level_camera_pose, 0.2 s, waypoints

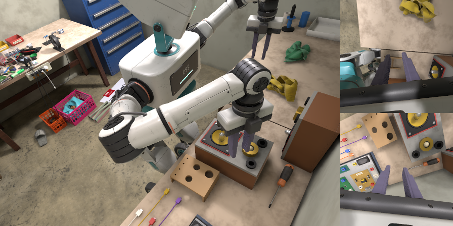R 135 547 355, 0 100 -4, 93 1 36, 34. L 329 557 847, 0 100 0, 89 0 -45, 31. Base. Camera 853, -9 72 69, 99 12 0
R534637339500600496593501536034 L582639462500600500589500455031 B500500500

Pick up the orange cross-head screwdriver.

R549641341504600496573500568034
